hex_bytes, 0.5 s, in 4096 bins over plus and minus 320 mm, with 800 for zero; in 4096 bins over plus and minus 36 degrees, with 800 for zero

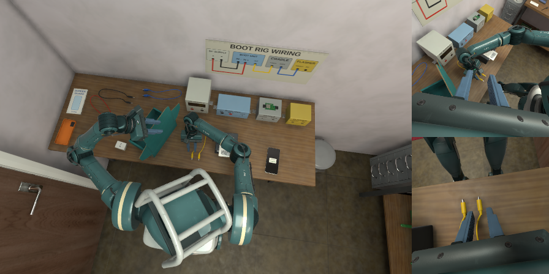R -72 1274 351, -2 85 -52, -100 0 4, 25. L -191 903 343, 68 71 20, 27 1 -96, 31. Base. Camera 1322, 0 95 32, 100 0 0

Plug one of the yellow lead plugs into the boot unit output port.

7F87F08EF7D37E58A1C66800800800800800800B87800800800
